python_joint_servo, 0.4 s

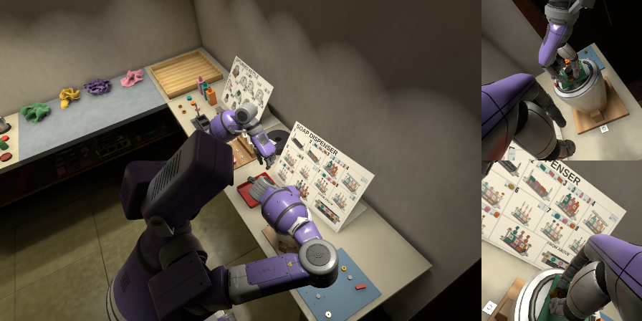R joints 122 26 -97 120 56 -87 97, 472 1 196, 0 0 -100, 100 0 0, 7, tips 16 32 124, 16 61 125, 6 45 63, -10 43 55. L joints 83 43 -29 100 93 -99 -33, 483 173 261, 0 0 -100, -17 98 0, 10, tips 15 -29 124, 16 -65 125, 7 -43 74, -10 -41 65. Torso joints 435. Base. Camera 109 -510 1151, 25 63 -74, 87 -48 -11
right.servo_j([2.134, 0.449, -1.692, 2.090, 0.983, -1.513, 1.685])
right.gripper.move(0.007)
right.move_thumb(0.016, 0.032, 0.124)
right.move_index(0.016, 0.061, 0.125)
right.move_middle(0.006, 0.045, 0.063)
right.move_ring(-0.010, 0.043, 0.055)
left.servo_j([1.444, 0.752, -0.498, 1.748, 1.629, -1.725, -0.577])
left.gripper.move(0.010)
left.move_thumb(0.015, -0.029, 0.124)
left.move_index(0.016, -0.065, 0.125)
left.move_middle(0.007, -0.043, 0.074)
left.move_ring(-0.010, -0.041, 0.065)
torso.move(0.435)
base.move(0.000, 0.000, 0.000)

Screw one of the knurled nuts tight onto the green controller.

right.servo_j([2.135, 0.422, -1.683, 2.103, 0.989, -1.540, 1.714])
right.gripper.move(0.008)
right.move_thumb(0.016, 0.030, 0.124)
right.move_index(0.015, 0.062, 0.125)
left.servo_j([1.444, 0.753, -0.497, 1.750, 1.629, -1.725, -0.576])
left.move_thumb(0.015, -0.030, 0.124)
left.move_index(0.015, -0.064, 0.125)
left.move_middle(0.006, -0.043, 0.074)
left.move_ring(-0.010, -0.041, 0.066)
